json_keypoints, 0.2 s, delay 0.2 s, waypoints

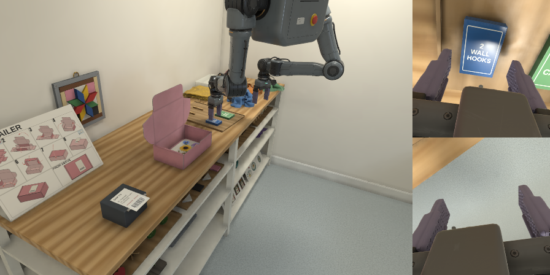R 231 -194 992, 1 0 -100, 0 -100 0, 94. L 373 39 897, -1 0 -100, 26 -97 0, 76. Base. Camera -762 1118 1586, 66 -59 -47, -65 -76 3
{"right": {"points": [230.0, -193.7, 1111.7, 230.8, -136.8, 991.7, 230.9, -250.7, 991.8]}, "left": {"points": [373.6, 39.2, 1016.7, 385.1, -6.8, 896.5, 360.5, 85.7, 896.9]}, "base": [0.0, 0.0, 0.000]}

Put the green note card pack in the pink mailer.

{"right": {"points": [230.1, -193.6, 1111.9, 230.9, -136.5, 991.9, 231.0, -250.5, 991.9]}, "left": {"points": [376.0, 41.5, 981.8, 387.7, -5.0, 861.8, 364.2, 87.7, 861.7]}, "base": [0.2, -0.4, 0.000]}
